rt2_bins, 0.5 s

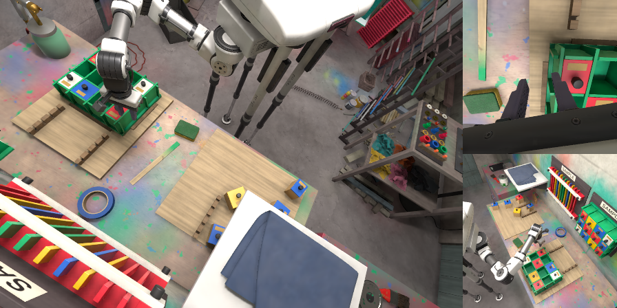R 678 12 1034, 6 4 -100, 61 -79 1, 36. Base. Camera 748 466 1753, -38 -16 -91, -78 59 22

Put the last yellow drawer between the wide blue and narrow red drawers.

0 95 216 125 134 121 160 173 128 128 128
